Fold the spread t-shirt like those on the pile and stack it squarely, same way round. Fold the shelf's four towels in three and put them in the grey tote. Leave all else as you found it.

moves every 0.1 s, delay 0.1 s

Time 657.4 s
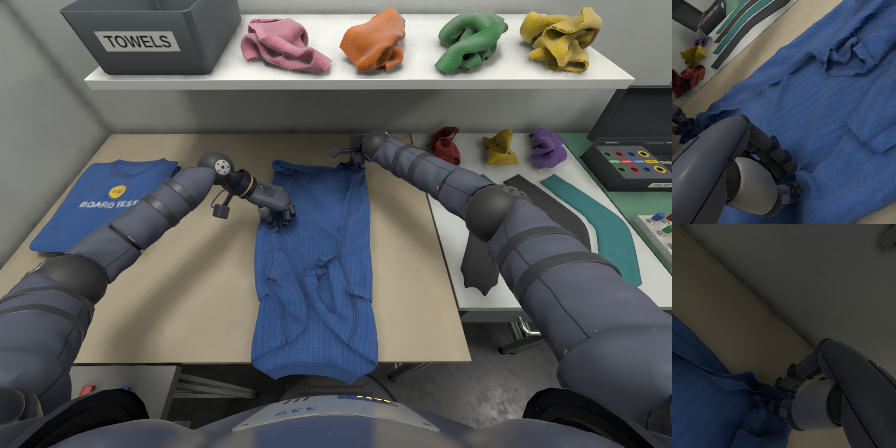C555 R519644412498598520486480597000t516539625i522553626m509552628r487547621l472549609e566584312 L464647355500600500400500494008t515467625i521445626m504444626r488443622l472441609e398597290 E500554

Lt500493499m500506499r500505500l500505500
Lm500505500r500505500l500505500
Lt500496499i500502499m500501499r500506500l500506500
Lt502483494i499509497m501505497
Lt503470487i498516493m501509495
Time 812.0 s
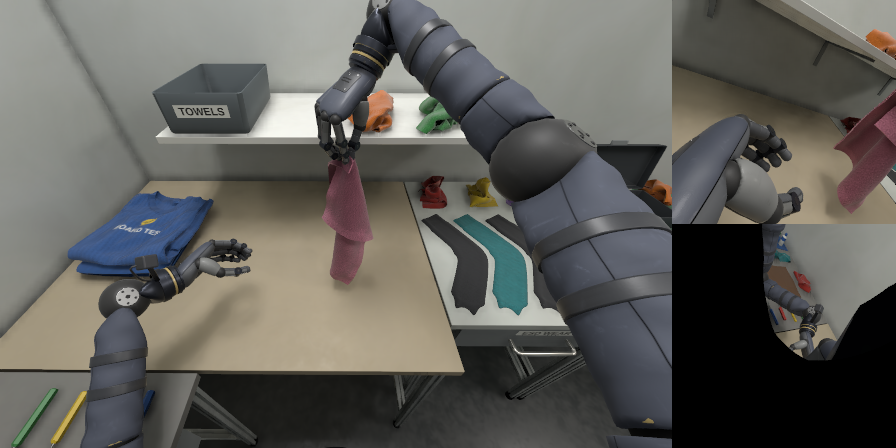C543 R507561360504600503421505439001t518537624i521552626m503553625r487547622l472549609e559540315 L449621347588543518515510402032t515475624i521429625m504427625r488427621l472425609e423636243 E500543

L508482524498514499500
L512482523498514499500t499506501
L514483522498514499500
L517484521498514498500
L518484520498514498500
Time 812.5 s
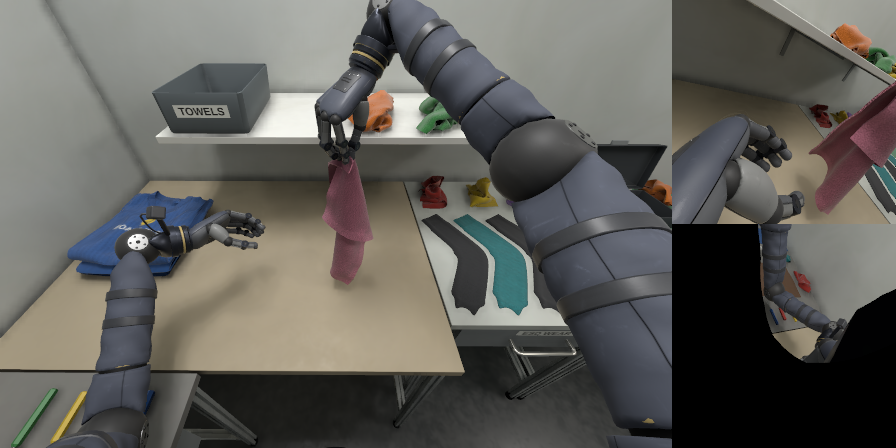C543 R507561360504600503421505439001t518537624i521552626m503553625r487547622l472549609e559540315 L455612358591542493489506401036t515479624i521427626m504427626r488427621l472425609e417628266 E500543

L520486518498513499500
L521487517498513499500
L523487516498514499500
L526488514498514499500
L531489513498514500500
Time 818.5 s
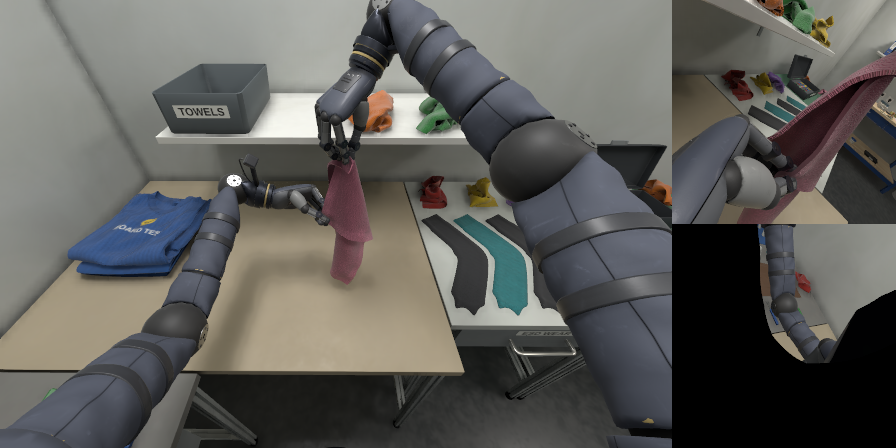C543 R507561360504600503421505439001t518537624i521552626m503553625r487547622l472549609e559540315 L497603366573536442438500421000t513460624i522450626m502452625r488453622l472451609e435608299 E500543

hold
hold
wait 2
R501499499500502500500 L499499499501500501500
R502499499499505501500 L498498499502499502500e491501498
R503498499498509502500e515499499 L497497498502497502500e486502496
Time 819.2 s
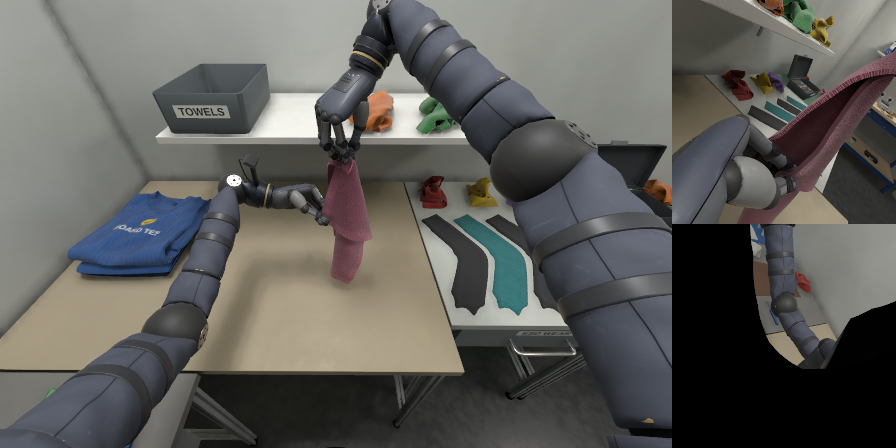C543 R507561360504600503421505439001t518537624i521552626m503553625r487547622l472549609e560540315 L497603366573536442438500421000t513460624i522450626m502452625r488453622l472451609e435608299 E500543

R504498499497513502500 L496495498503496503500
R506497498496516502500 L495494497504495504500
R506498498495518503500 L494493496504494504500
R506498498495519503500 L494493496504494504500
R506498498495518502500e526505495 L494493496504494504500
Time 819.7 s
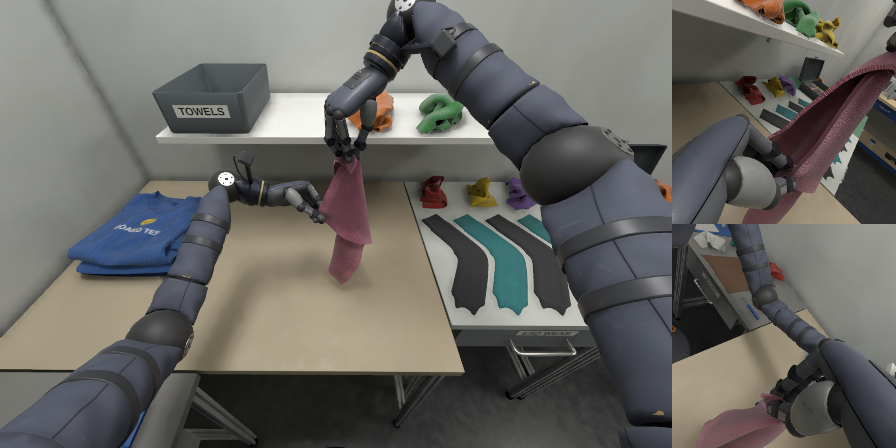C543 R509560359501600497409499458001t518537624i521552626m503553625r487547622l472549609e570542315 L495601365575543450444501417000t513460624i522450626m502452625r488453622l472451609e429610296 E500543

R506498498495518502500e526503494 L494492496504495504500
R506498497496519503500e526507495 L494492495505495505500
R506499497496519503500e525511494 L494492495505494505500
R507500498495518503500 L495491496504494504500
R506500498495518504500 L495491496505494504500e488500496
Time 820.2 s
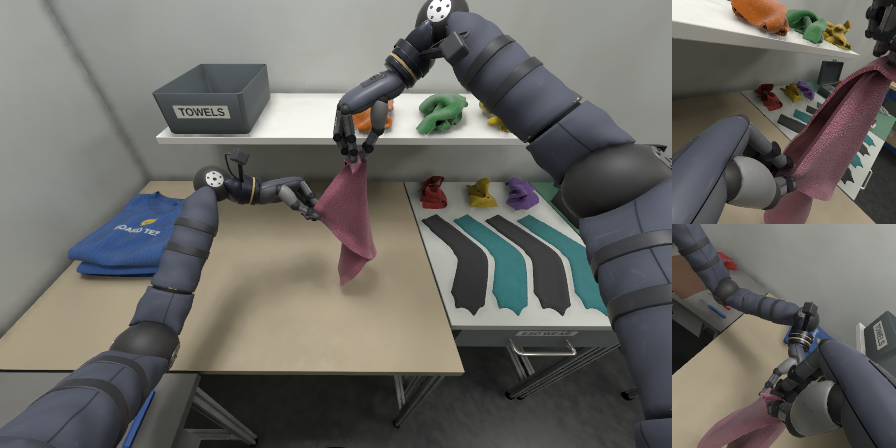C543 R512559358492599489400492496001t517537624i521552626m503554625r487547622l472549609e584546312 L492597363575555463454504411000t513460624i522449626m502452625r488453622l472451609e424612293 E500543

R506500497495518504500 L495491495505494505500
R506500497496518505500 L495491494506494506500
R506500497496518506500 L495490493506494506500
R507500496496518506500 L495490493506494507500
R507501496495518506500 L495490494507495507500
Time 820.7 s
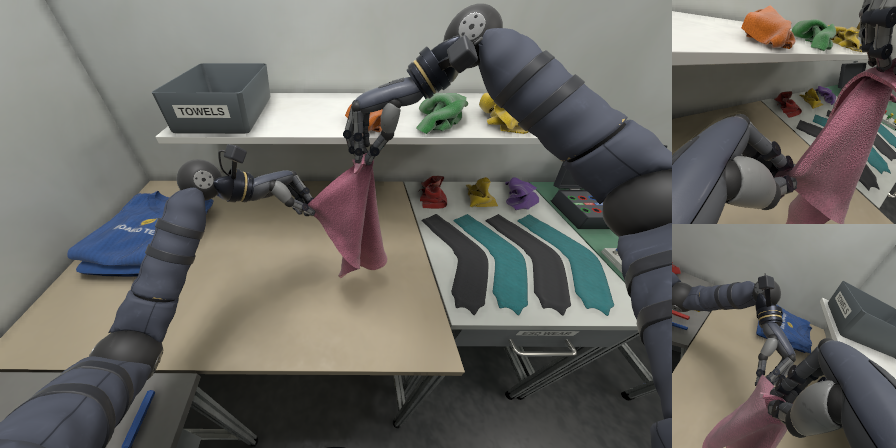C543 R515559356479597485406484530001t517537624i521552626m503554625r487547622l472549609e597550307 L489592361573565478464509407000t513460624i522449626m502452625r488453622l472451609e418612290 E500543

R506501497495518506500 L495489494507495506500
R506501497496517506500e522502485 L496489494506494506500
R505501496496517506500e522499484 L496489493506494506500
R506501496495518505500 L496488493506494506500
R506502496495518505500 L497488493506494506500
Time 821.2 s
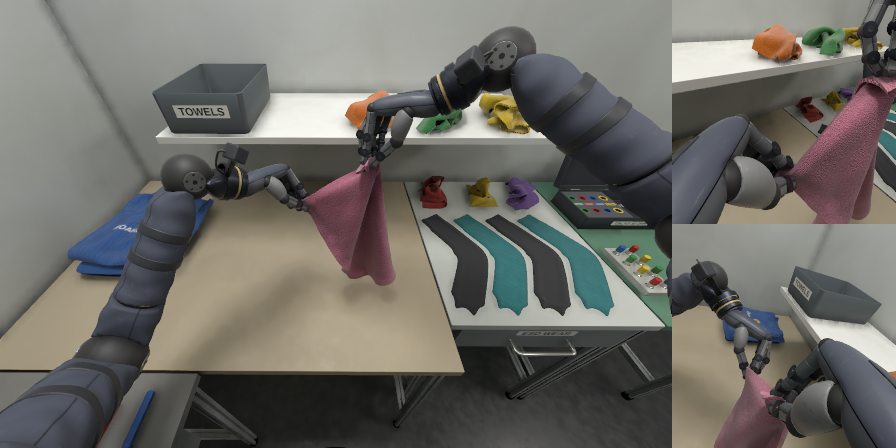C543 R517560355465593486421479558001t517537624i521552626m503555626r487547622l472549609e609552299 L486588358567574493472516405000t513460624i522449626m502452625r488453622l472451609e413611289 E500543

R506502496496518506500 L497489494507494507500
R505502497497518507500 L497488495507494507500
R505502497497518507500 L498488494506495507500
R505502496498517507500 L499488494507495507500
R505501495500517507500 L499488494507495508500
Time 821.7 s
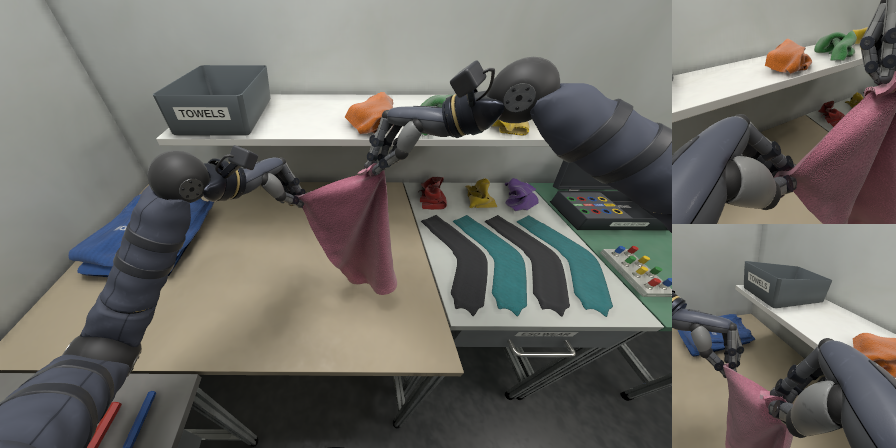C543 R520562353451587494447476582001t516538624i521552626m503555626r487547622l472549609e618554291 L484583356557582510480525405000t513460624i522449626m502452625r488453622l472451609e411608290 E500543

R505502495500518508500 L499488494507495508500
R505503496500518508500 L499487495507495508500
R504504496500518508500 L499487495507495508500
R504504497500518508500 L500487495507495508500
R503504497500517508500e504504495 L500487495507495508500
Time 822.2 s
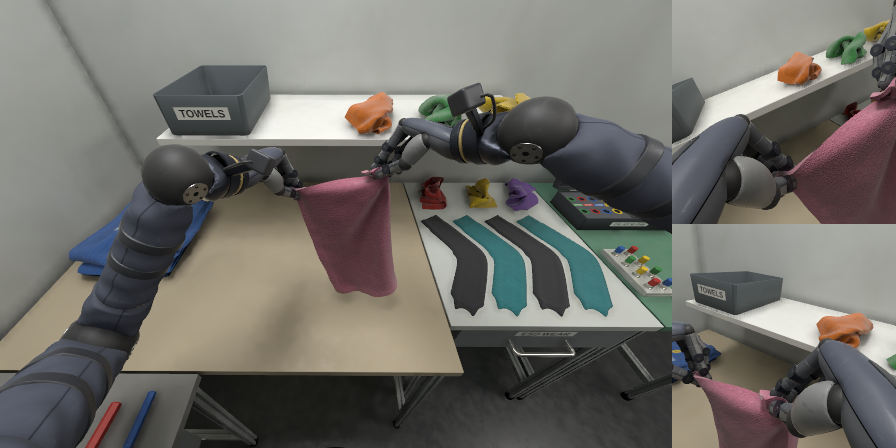C543 R522563352439578514484471594002t516538624i521552626m503556626r487547622l472549609e623555284 L483576353541587527485536408000t513460624i522449626m502453625r488453622l472451609e411604294 E500543

R503503496500517508500 L500487495507495508500
R503502497500516507500 L500488496506495507500
R503503497500514507500 L501489496505496506500
R502503498500511505500 L501492497504497505500
R501502499500507503500 L500495498503498503500
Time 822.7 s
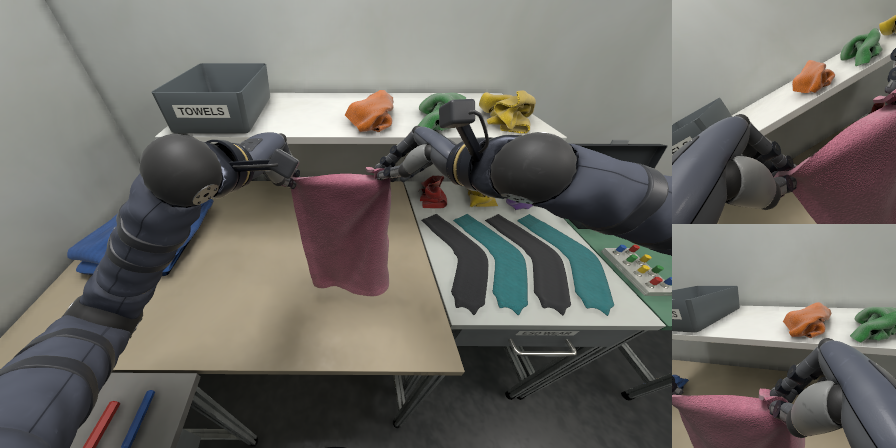C543 R524563350436569533516471594002t515538624i521552626m503556626r487547622l472549609e624557283 L482568351527587541488545412000t513460624i522449626m502453624r488453622l472451609e413597300 E500543

L500497499
R500500500500501501500
hold
hold
hold
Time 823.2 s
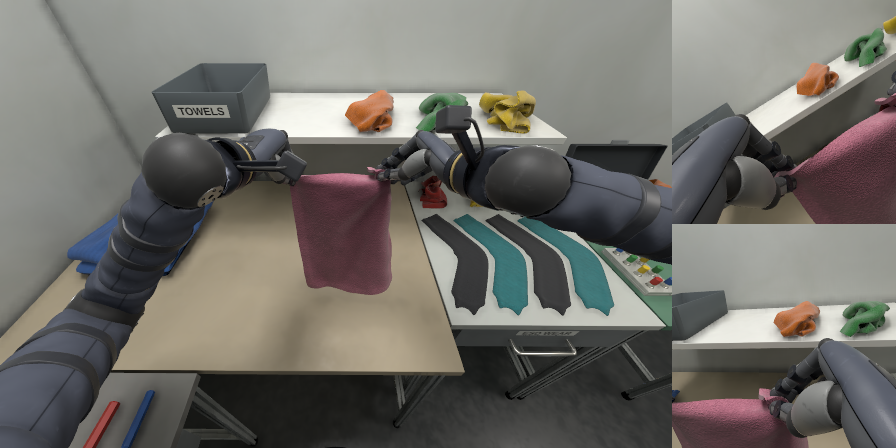C543 R524564350436567537524471593002t515538624i521552626m503556627r487547622l472549609e624558284 L482567351523587544488547413000t513460624i522449626m502453624r488453622l472451609e413595301 E500543

hold
hold
hold
hold
hold
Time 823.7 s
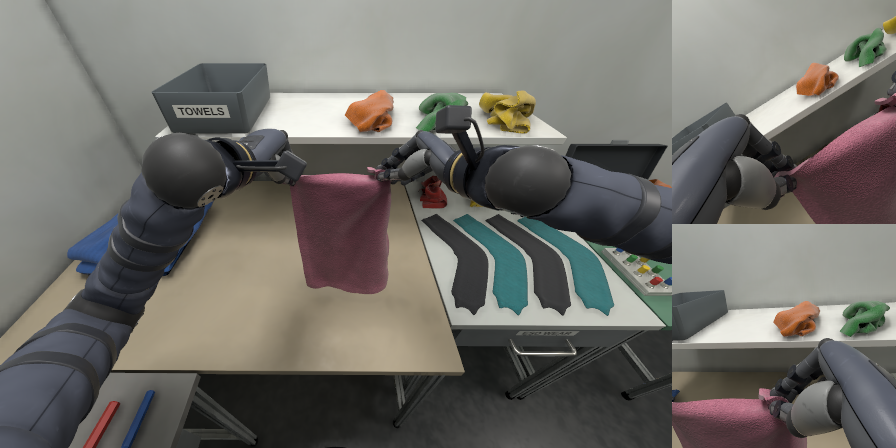C543 R524564350436567537524471593002t515538624i521552626m503556627r487547622l472549609e624558284 L482567351524587544488547413000t513460624i522449626m502453624r488453622l472451609e413595301 E500543

hold
hold
hold
hold
hold
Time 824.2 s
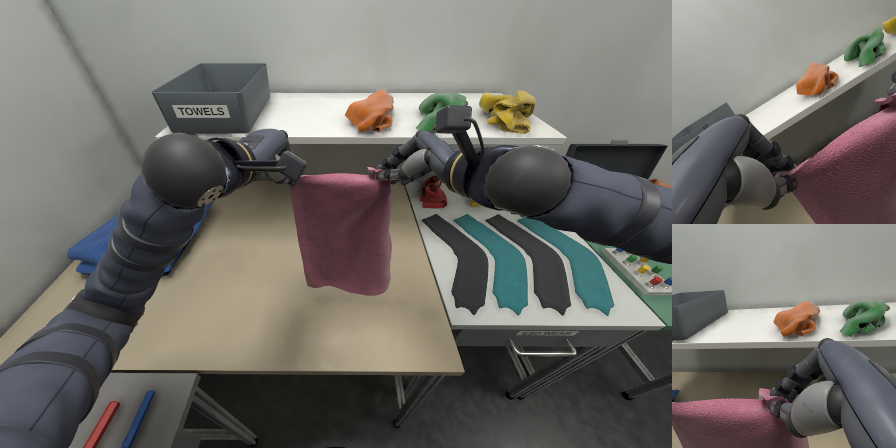C543 R524564350436567537524471593002t515538624i521552626m503556627r487547622l472549609e624558284 L482567351524587544488547413000t513460624i522449626m502453624r488453622l472451609e413596301 E500543

hold
hold
hold
hold
hold
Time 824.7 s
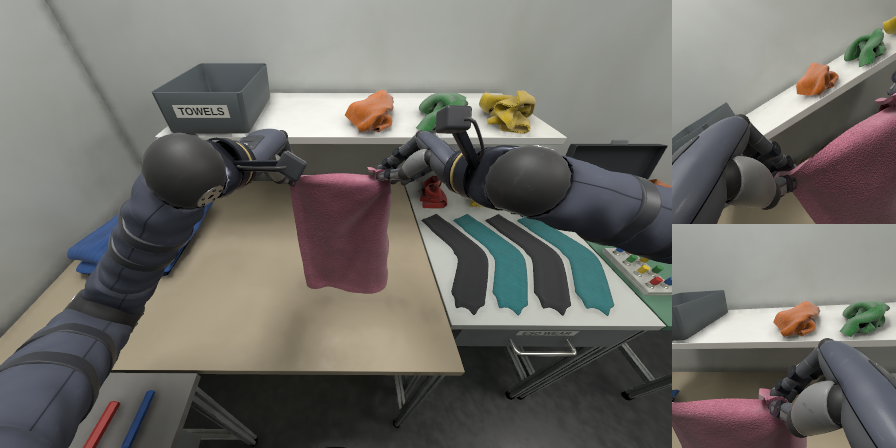C543 R524564350436567537524471593002t515538624i521552626m503556627r487547622l472549609e624558284 L482567351523587544488547413000t513460624i522449626m502453624r488453622l472451609e413596301 E500543

hold
hold
hold
hold
hold
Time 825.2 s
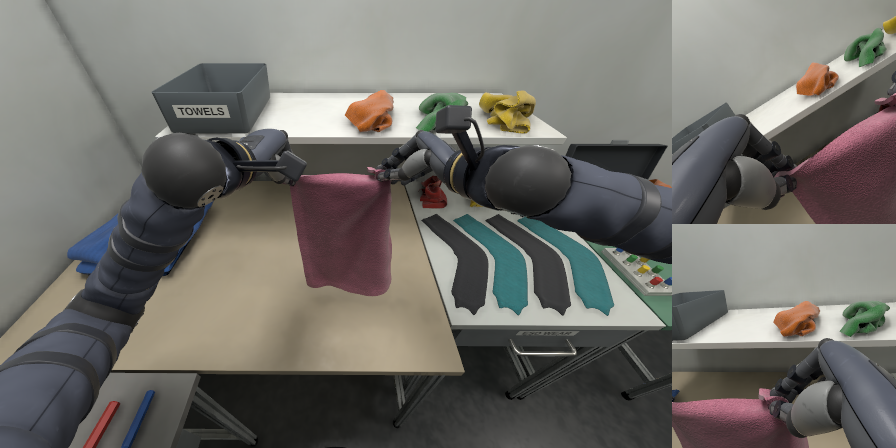C543 R524564350436567537524471593002t515538624i521552626m503556627r487547622l472549609e624558284 L482567351523587544488547413000t513460624i522449626m502453624r488453622l472451609e413596301 E500543

hold
hold
hold
hold
hold
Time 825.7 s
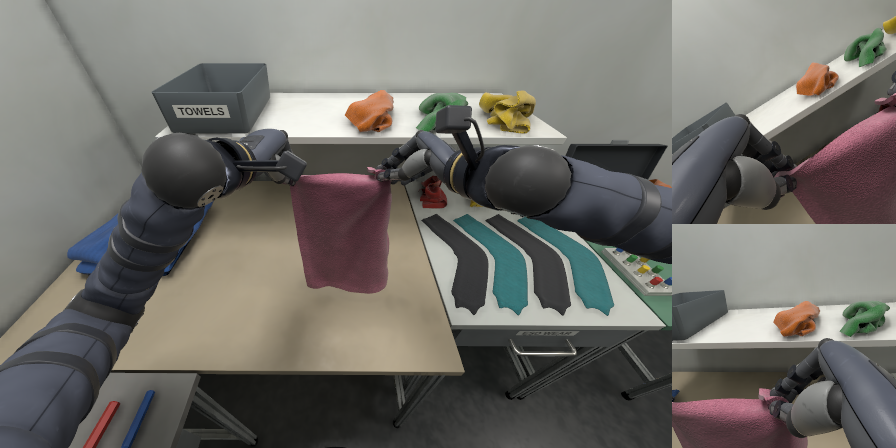C543 R524564350436567537524471593002t515538624i521552626m503556627r487547622l472549609e624558284 L482567351523587544488547413000t513460624i522449626m502453624r488453622l472451609e413596301 E500543

R500500499500502500500
R500500499499504501500 L500501500
R501501498499507502500 L500502499500501500500
R501502498499510502500 L499503499
R501502498499512503500 L499503499500502500500
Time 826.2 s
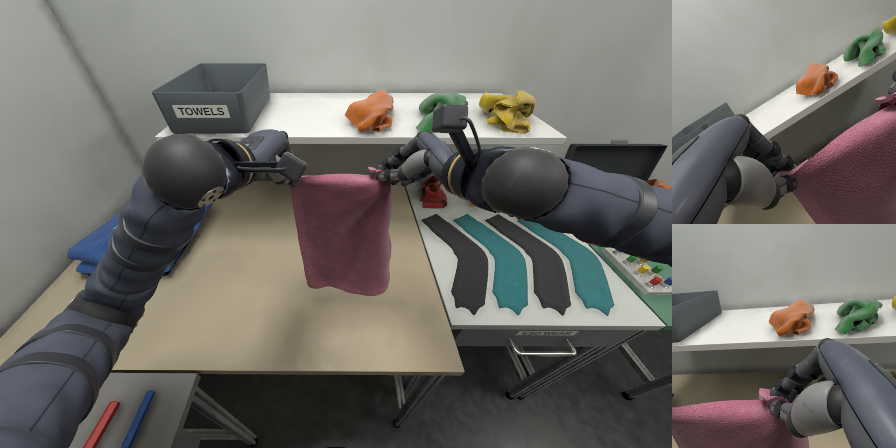C543 R524564350437566540529472592002t515538624i521552626m503557627r487547622l472549609e623558285 L482567351524587544488547413000t513460624i522449626m502453624r488453622l472451609e413596301 E500543

R502502498499513503500 L499503499
R502503498498514503500 L500503498500502500500
R502503498498514504500e487498514 L500503498
R501502498499512503500 L500503499500501500500
R501501498499510502500 L500503499500501500500
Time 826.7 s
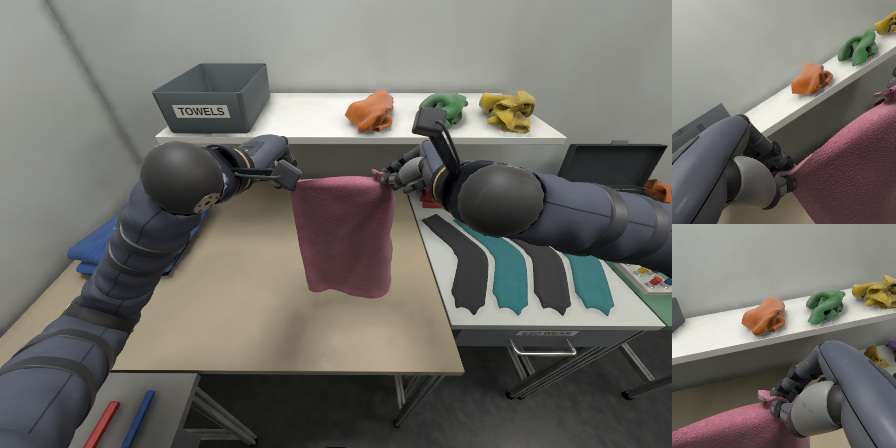C543 R525565350443564552550477584002t514538624i521552626m503557627r487547622l472549609e617559292 L482569350525587543485547413000t513460624i522449626m502453624r488453622l472451609e412597299 E500543

R501502498499508502500
R501501499499506501500 L499501499500501500500
hold
R500500500500501500500 L500500500
hold
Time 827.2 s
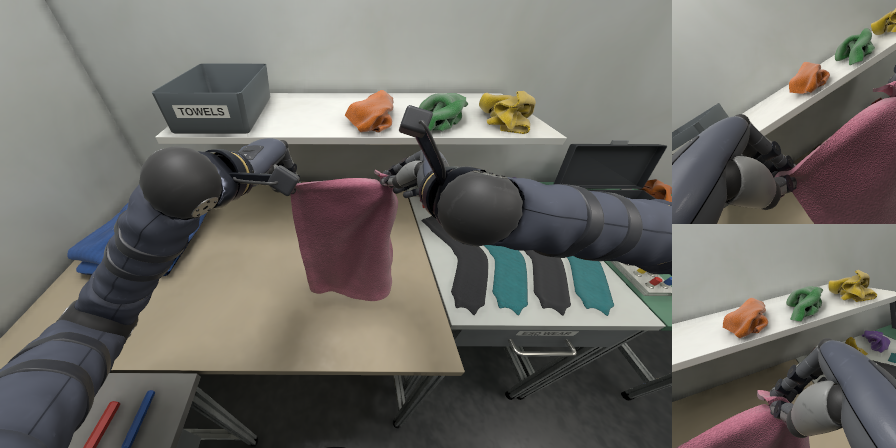C543 R526566349450563559563480575002t514538624i521552626m503557627r487547622l472549609e612559296 L482570350526587542484547413000t513460624i522449626m502453624r488453622l472451609e411598298 E500543

hold
hold
hold
hold
hold
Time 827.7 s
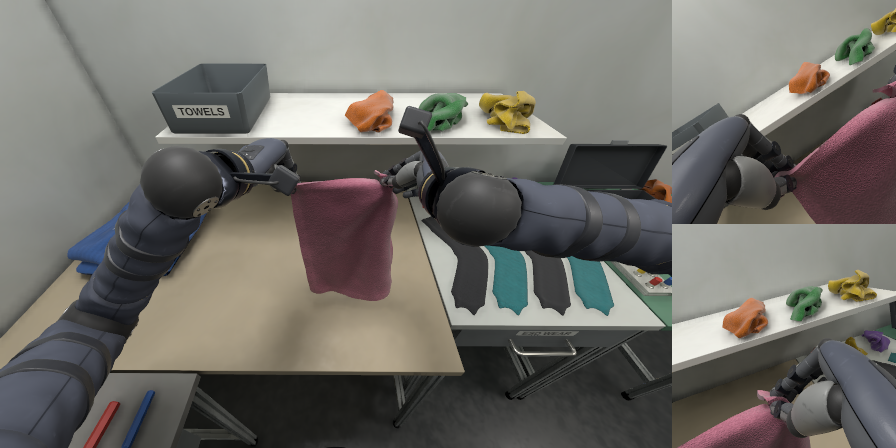C543 R526566349450563559563480575002t514538624i521552626m503557627r487547622l472549609e612559296 L482570350526587542484547413000t513460624i522449626m502453624r488453622l472451609e411598298 E500543

hold
hold
hold
hold
hold
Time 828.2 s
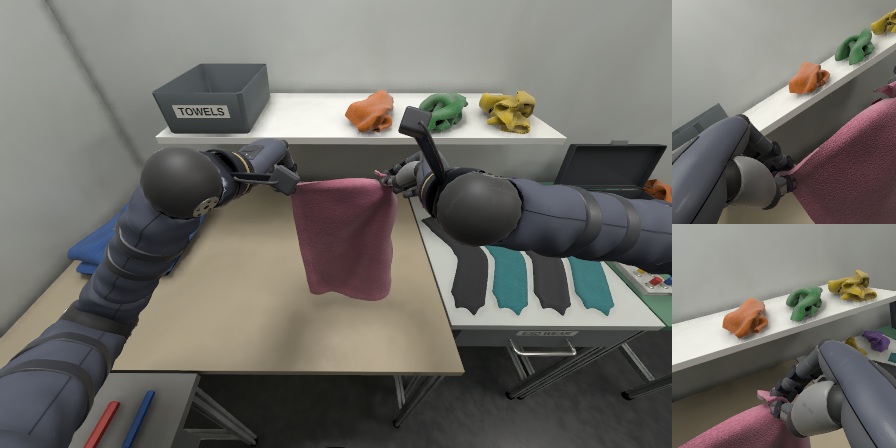C543 R526566349450563559563480575002t514538624i521552626m503557627r487547622l472549609e612559296 L482570350526587542484547413000t513460624i522449626m502453624r488453622l472451609e411598298 E500543

hold
hold
hold
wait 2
R500500503 L500499503
R500499507500499500500 L500499507
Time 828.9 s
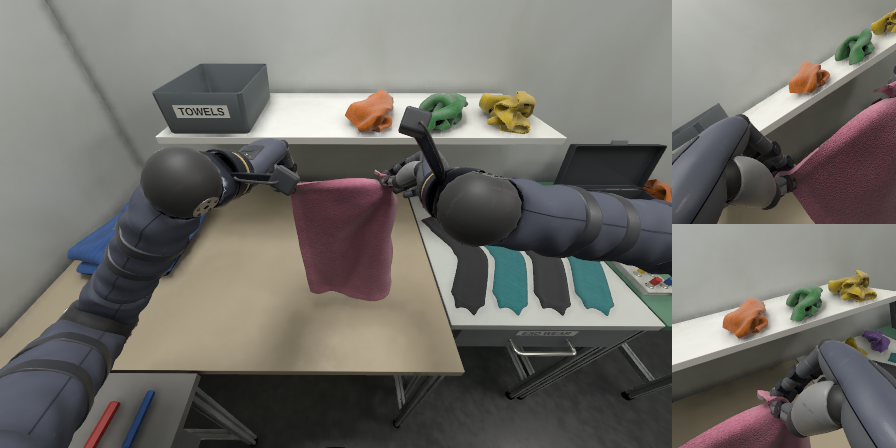C543 R526566349450563559563480575002t514538624i521552626m503557627r487547622l472549609e612559296 L482570350526587542484547413000t513460624i522449626m502453624r488453622l472451609e411598298 E500543

R500499512499499499500 L500498512
R501499517499499499500 L500497516
R500499520500499499500 L500497520
R501499522500499499500e499498501 L499498523
R501499524499498498500e500497501 L500499524
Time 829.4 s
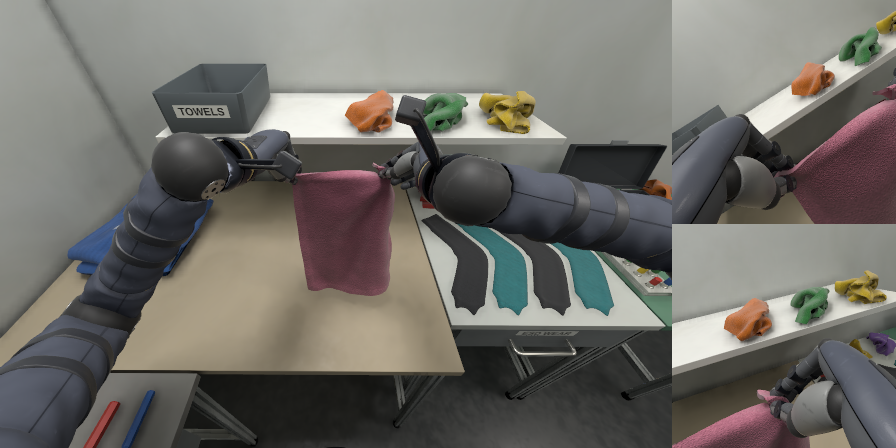C543 R526566356449564558562480576002t514538624i521552626m503557627r487547622l472549609e612560296 L482569357525587542484547413000t513460624i522449626m502453624r488453622l472451609e412597300 E500543

R501499524e498497502 L500499523501500500500
R500499523500499499500 L500499523
R500499524500499499500 L500499524
R500500526500499499500 L500500525
R501500528 L500501528
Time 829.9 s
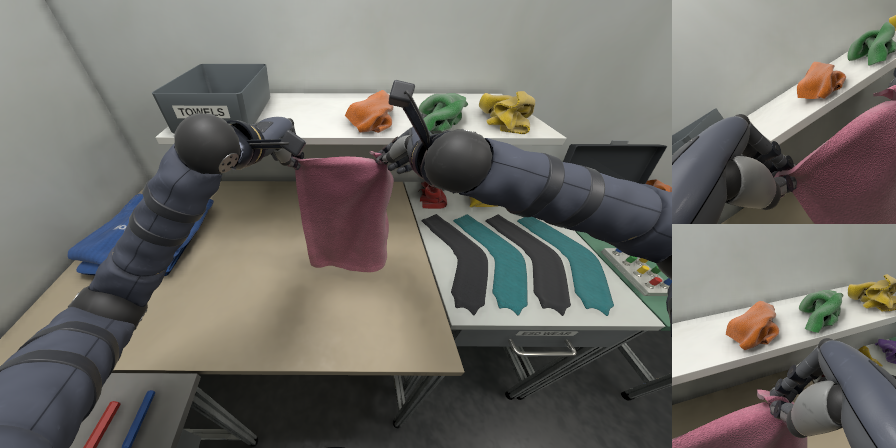C543 R526566369449566555559480578002t514538624i521552626m503557627r487547622l472549609e610559298 L483569370526587542484547413000t513460624i522449626m502453624r488453622l472451609e415595302 E500543

R501502528 L500502529
R501503527e492499506 L500503527
R501503522 L500503522
R500504515 L500505515
R500511506 L499511506
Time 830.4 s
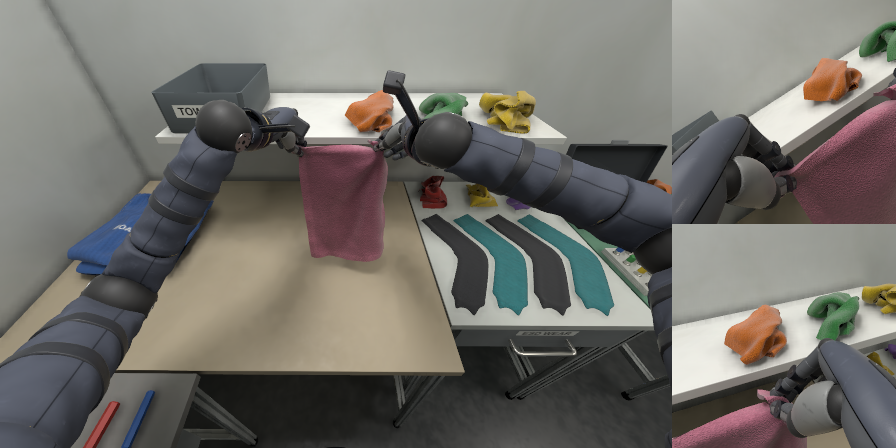C543 R527567384449566555558479579002t514538624i521552626m503557627r487547622l472549609e606559301 L483570385526587542484547413000t513460624i522449626m502453624r488453622l472451609e418592305 E500543

R501517499 L499517499
R500521495 L500521495
R500522493 L500522493501500500500
R500521490501501499500e504510496 L500521490
R500519486e504507496 L500519486502500500500
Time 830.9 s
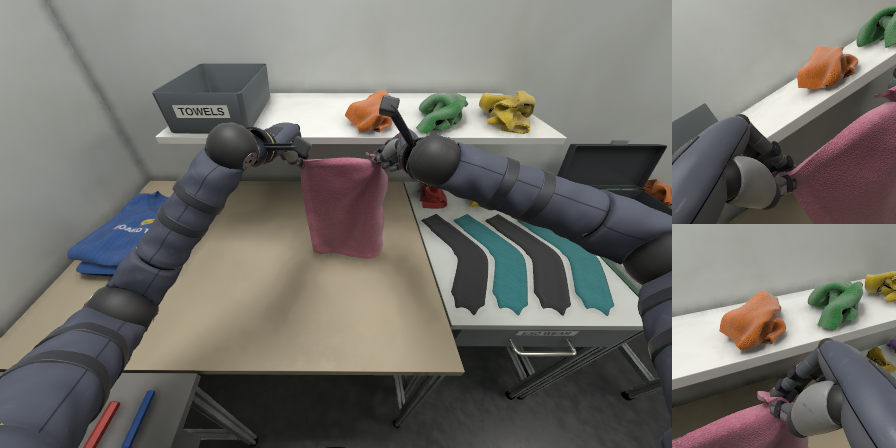C543 R527576384449566555558479578002t514538624i521552626m503557627r487547622l472549609e606565300 L483579385526587543484548414000t513460624i522449626m502453624r488453622l472451609e417598301 E500543

R500517483501502500500e505508495 L499517483e490514485
R500517481501502500500e505510495 L499517481502499499500e489514484
R500516481501501499500e504509495 L500517481e491514484
R500517481501501499500e504510495 L500518481501500500500e493515483
R500516482502502500500e502509496 L500516482502500500500
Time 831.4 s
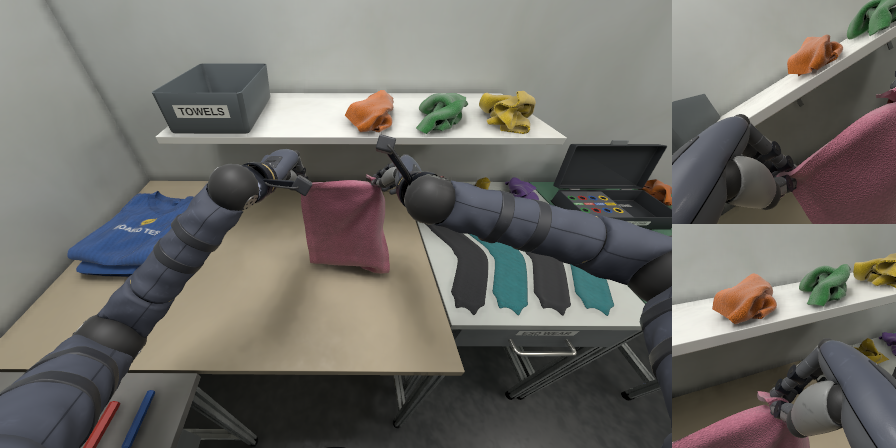C543 R527586375452566558560477577002t514538624i521552626m503557627r487547622l472549609e609569298 L483589376526585546485551415000t513460624i522449626m502453624r488453622l472451609e413606293 E500543

R500517483 L500516482502500499500
R500517483501501499500 L500517482502500499500
R500517483501502499500 L499517483502500500500
R500516483501502499500 L500516483502500500500
R499516482501502499500 L500516482502500499500
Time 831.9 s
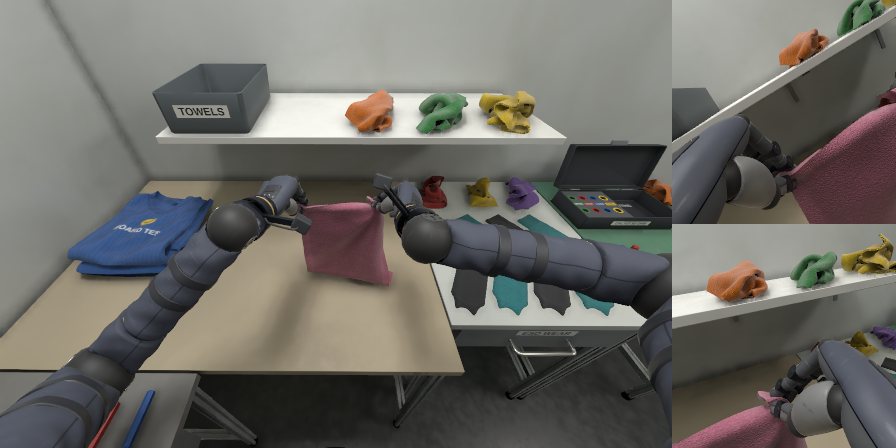C543 R527594367454565561562475574002t514538624i521552626m503557627r487547622l472549609e610575295 L483597368527583549486554417000t513460624i522449626m502453624r488453622l472451609e409614283 E500543

R500516482502502499500 L500516482502500499500
R499516482 L499516482502500500500
R500516483501501499500e500508497 L500516482502500500500
R500516482501502499500e499508498 L500517482502499499500
R500516482502502500500 L500516482
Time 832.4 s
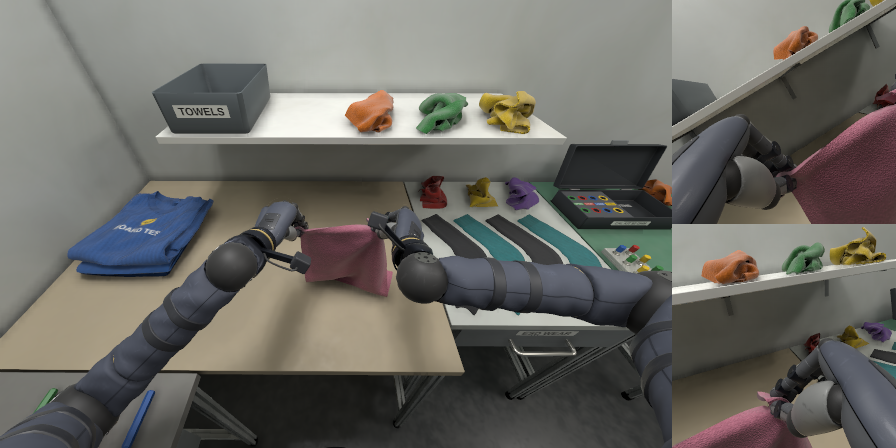C543 R526603357456564563564472572002t514538624i521552626m503557627r487547622l472549609e610581293 L482606358527581552486557419000t513460624i522449626m502453624r488453622l472451609e407621272 E500543

R499516482 L499516482502500500500
R500516483501501499500 L499516483502500500500
R500517482501502499500 L500516482502500499500
R500516482501502499500t505534483 L500516482e496506477
R499516483501501499500e497510497 L500517482501500500500e496504477
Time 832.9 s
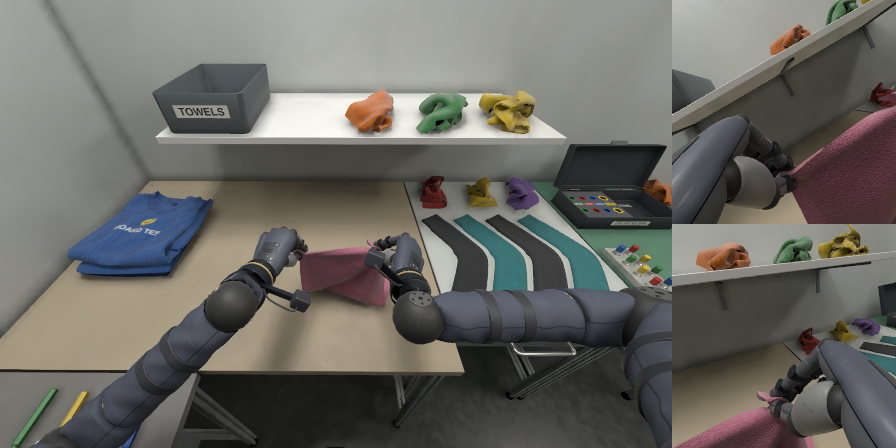C543 R526613347459562567566469569002t514538624i521552626m503557627r487547622l472549609e609588291 L482615348528578556488561421000t513460624i522449626m502453624r488453622l472451609e405626259 E500543

R499516483501501499500e497510497 L500516482502500500500e498504475
R500516482501501500500e497511496 L500516483e499505474
R500514484501501500500m502486493e497512495 L500515484501500500500e499504476
R500512486501501500500e497515492 L500512486501500499500e500503479
R500510490m501486493e498515491 L500509490501500499500e500502484
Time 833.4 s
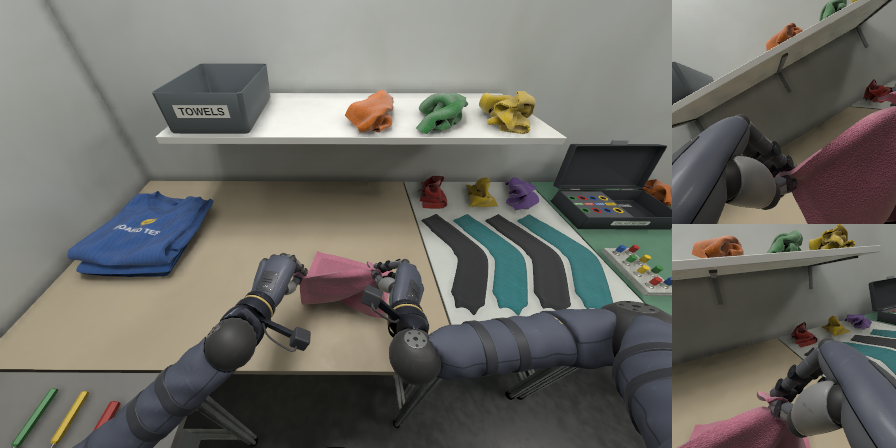C543 R526620339461561568566468567002t514538624i521553626m503557627r487547622l472549609e607594289 L482623339528577558488562423000t513460624i522449626m502453624r488453622l472451609e404628246 E500543

R500506493501501499500e499512492 L500506493e500501490
R500503497e499506495 Le500500495
R500501499500500500500 L500501499
hold
hold
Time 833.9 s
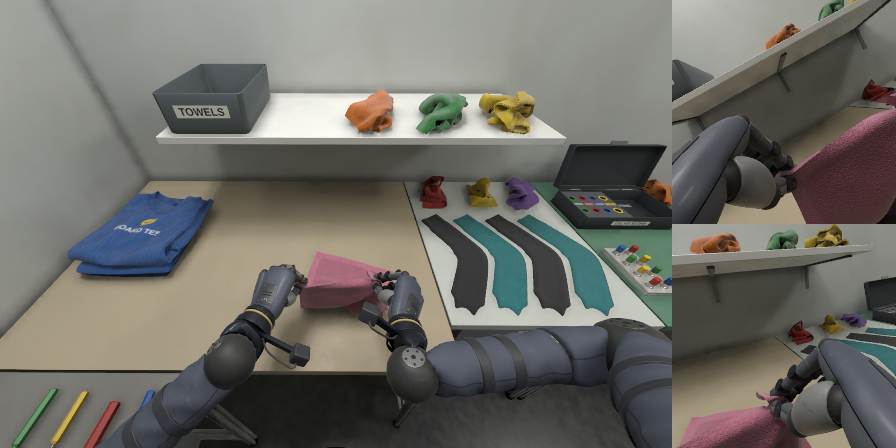C543 R526624335462561570567466566002t514539624i521553626m503557627r487547622l472549609e606599286 L482627335529576559489563423000t513460624i522449626m502453624r488453622l472451609e404629240 E500543

hold
hold
hold
B494500500
B480500500
B465500500
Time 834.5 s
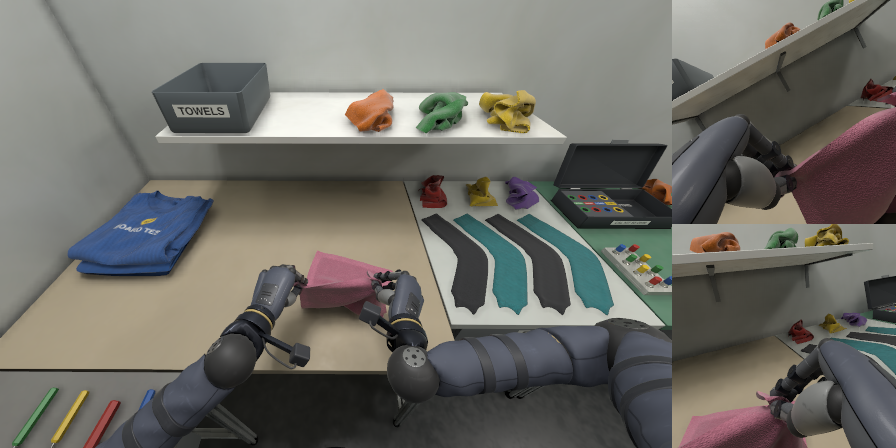C543 R526624334462561569567467566002t514539624i521553626m503557627r487547622l472549609e607599285 L482627335529576558489563423000t513460624i522449626m502453624r488453622l472451609e404629240 E500543

B459500500
B464500500
B477500500
hold
hold
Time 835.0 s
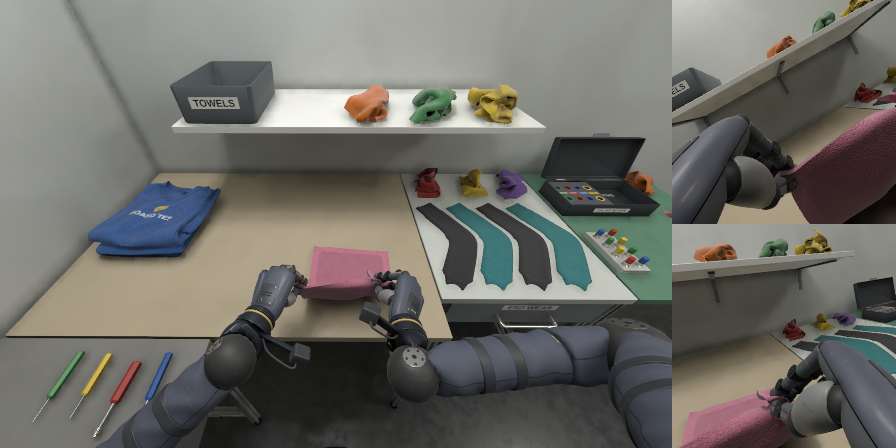C543 R526623335462560570567466566002t514539624i521553626m503557627r487547622l472549609e607599288 L482626336528575559489564424000t513460624i522449626m502453624r488453622l472451609e404629243 E500543

R500502504 L499502504500500500500
hold
L500498496
hold
hold
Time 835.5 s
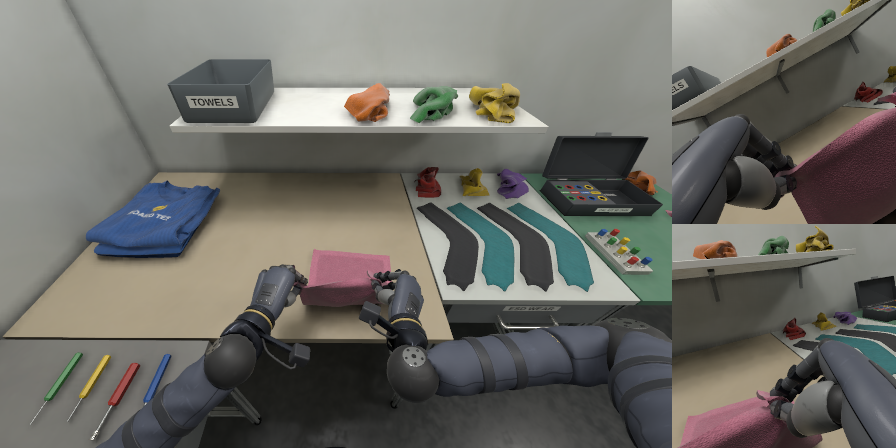C543 R526624335462561570567466566002t514538624i521553626m503557627r487547622l472549609e607599286 L482627336528576559489564424000t513460624i522449626m502453624r488453622l472451609e404629241 E500543

hold
hold
hold
Le497498503
Le491494508
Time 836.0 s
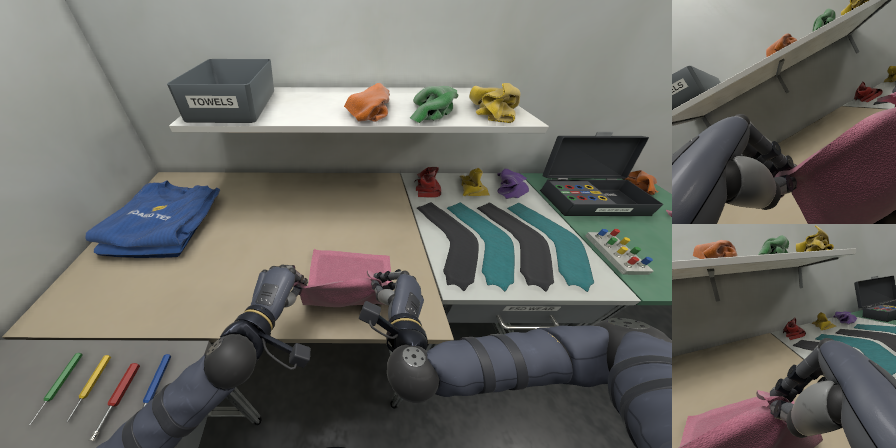C543 R526624335462561570567467566002t514538624i521553626m503557627r487547622l472549609e607599286 L482627335528576559489564424000t513460624i522449626m502453624r488453622l472451609e404629240 E500543

Le487491513
R499501499 L499501499e489492509
R498504497 L498504497501500500500e494496498
R497508494501500499500 L497508495503500500500e498500488
R496513491501499498500e496515490 L495513493504499500500
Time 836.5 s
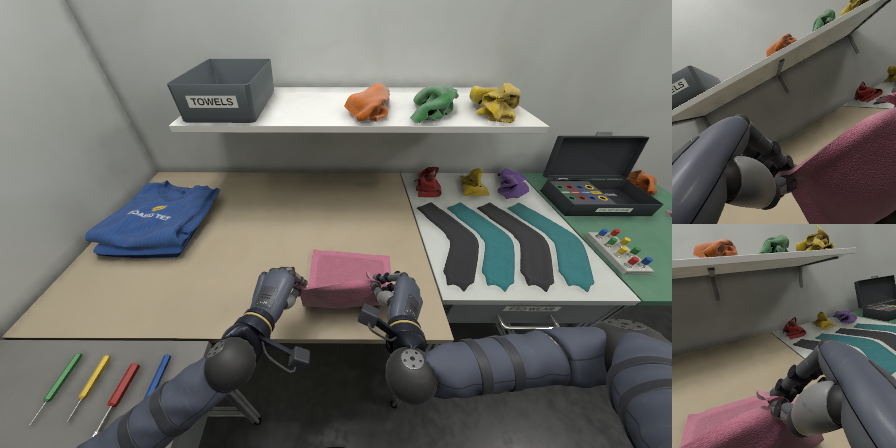C543 R525625334462561570567467566002t514539624i521553626m503557627r487547622l472549609e606600285 L482628335528575559489564424000t513460624i522449626m502453624r488453622l472451609e400626243 E500543

R494516488502499497500e495519487 L493517490505499500500
R493518486502499497500e493519487 L493519488506499501500
R492519485502499497500e493520486 L492520487506499501500
R492520485502499497500e493520486 L492520487506500500500
R492520485502499497500e492518486 L492520486507499500500
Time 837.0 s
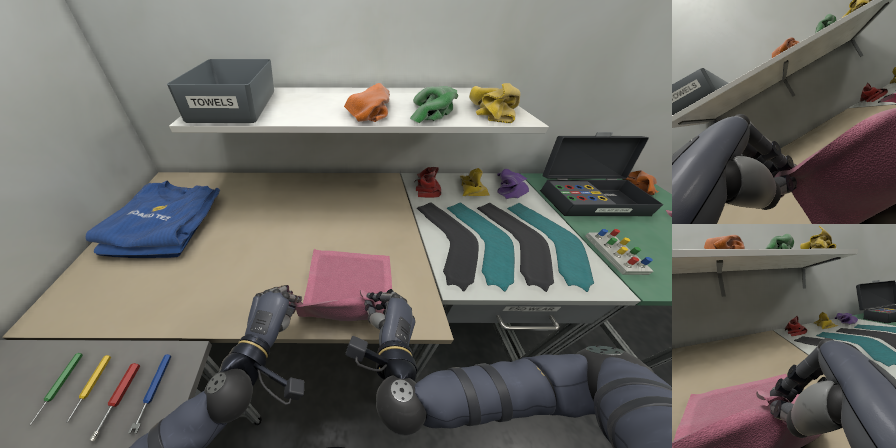C543 R522635327464561571564461566002t514539624i521553626m503557627r487547622l472549609e603609280 L478638329527569568490572431000t513460624i522449626m502453624r488453622l472451609e401627228 E500543

R492520485502499497500e492518484 L492520486508498501500
R492519484501499497500e492517484 L492522485508498501500e523501462
R492519484501499497500e491516485 L492523485507498501500e505497480
R492518485501499497500e492516483 L493520486508498501500e488493498
R492517486501499497500e493514483 L493517487509498501500
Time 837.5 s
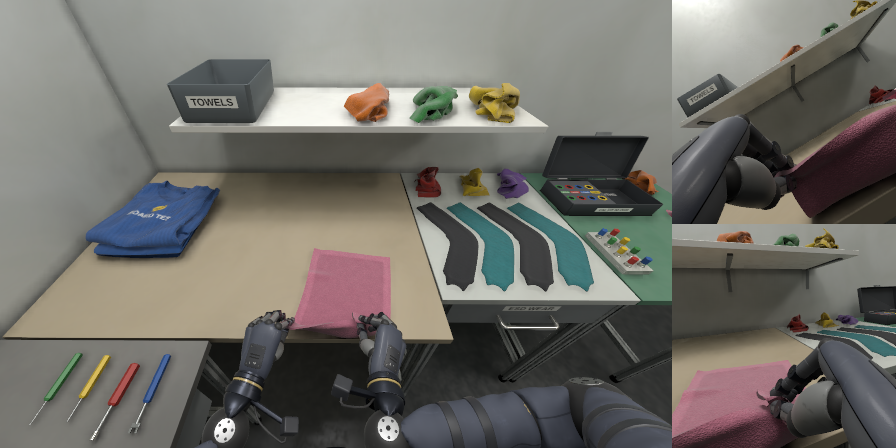C543 R517645319466561572560455566002t514539624i521553626m503557627r487547622l472549609e598618272 L473649322524559577491580441000t513460624i522449626m502453624r488453622l472451609e409627210 E500543

R493514487501499497500 L494515488509498501500
R496513488502499497500 L496514489509499501500
R497511489502499497500 L497511491509499501500
R497508491501499497500 L497509493508499500500
R498506493501499497500e498506490 L498507494506499500500
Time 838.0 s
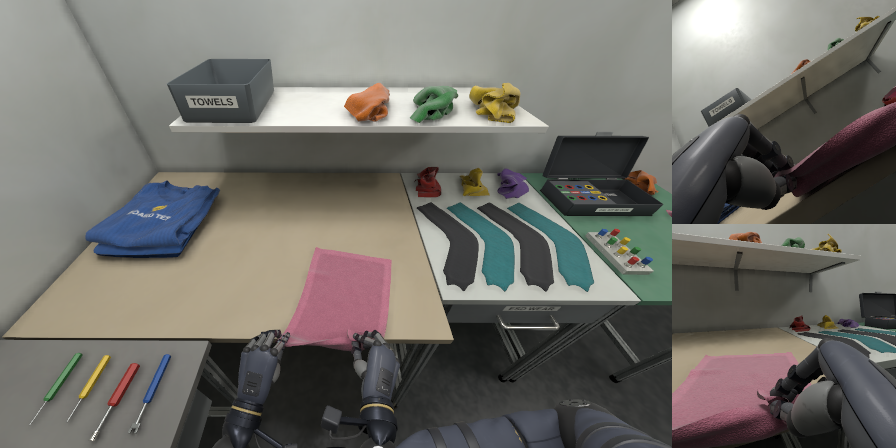C543 R514652312468561573556450566002t515539624i521553626m503557627r487547622l472549609e594624266 L470656316520546587491589455000t514460624i522449626m502453624r488453622l472451609e403625214 E500543

R499504495e500505488 L499504496504500501500
Re500503491 L500502498503500501500
hold
hold
R500500500
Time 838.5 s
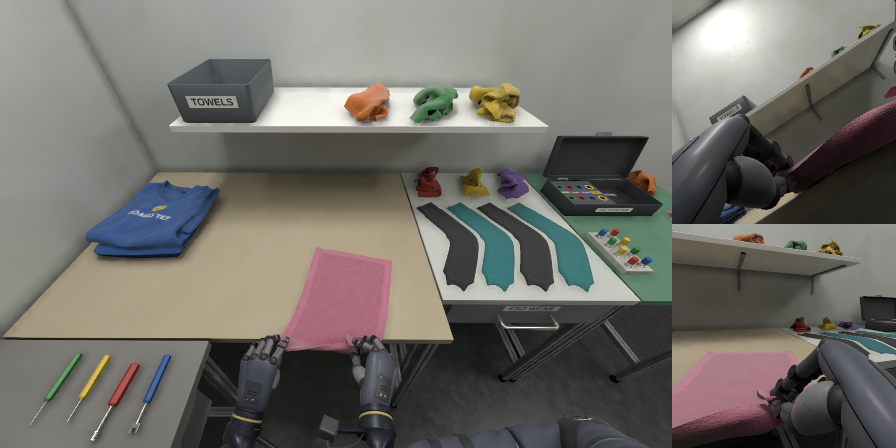C543 R514654311469561573555449566002t515539624i521553626m503557627r487547622l472549609e594626261 L470657315520540589491591461000t514460624i522449626m502453624r488453622l472451609e404626215 E500543

hold
hold
R501501497501500499500
R503503494502499498500
R505505490503498497500
R507506488505497496500
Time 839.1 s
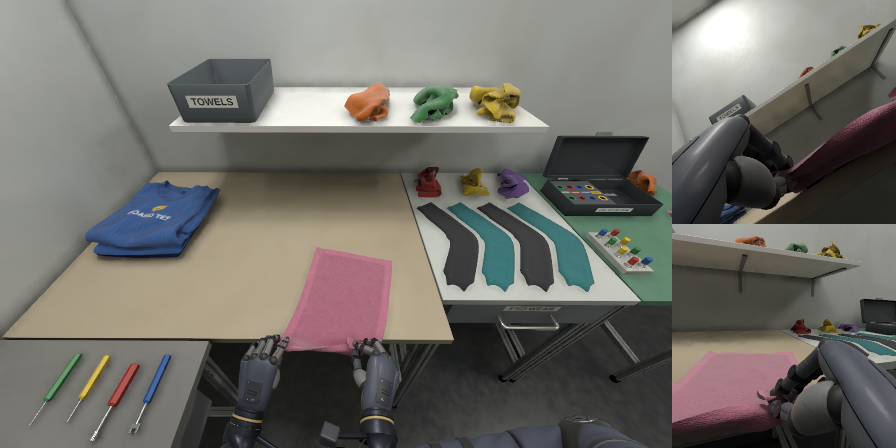C543 R514654309469560574553447566002t515538624i521553626m503557627r487547622l472549609e594626261 L470657315520541589491591460000t514460624i522449626m502453624r488453622l472451609e404626215 E500543

R507505489504498496500
R505503493503499497500
R503502496
hold
hold
